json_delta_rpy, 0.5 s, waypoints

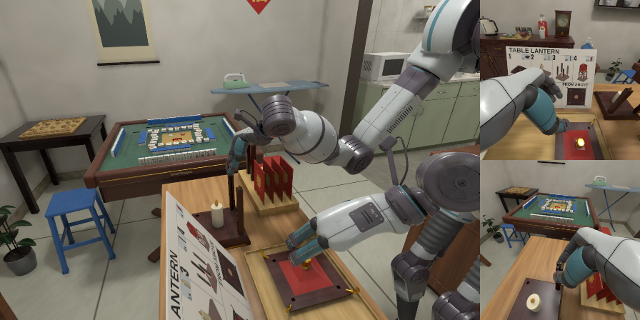R 739 -268 194, 46 -2 -89, -11 -99 -4, 5, tips 21 39 153, 24 72 155, 9 56 79. L 663 112 208, 14 -53 -84, -97 -24 -1, 57, tips 22 -20 153, 30 -97 154, 5 -97 154. Camera 888 447 576, -22 -87 -44, -97 26 -3

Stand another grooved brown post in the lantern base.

{"right": {"position": {"x": 0.1, "y": -0.1, "z": -10.7}, "grip": 0.00, "thumb": {"thumb_x": 1.2, "thumb_y": 9.6, "thumb_z": -2.6}, "index": {"index_x": 1.9, "index_y": -9.6, "index_z": -3.1}, "middle": {"middle_x": 0.0, "middle_y": 0.1, "middle_z": 0.1}}, "left": {"position": {"x": 0.0, "y": -0.1, "z": 0.0}, "thumb": {"thumb_x": 0.0, "thumb_y": 0.2, "thumb_z": 0.0}, "index": {"index_x": 0.0, "index_y": 0.2, "index_z": 0.0}}}
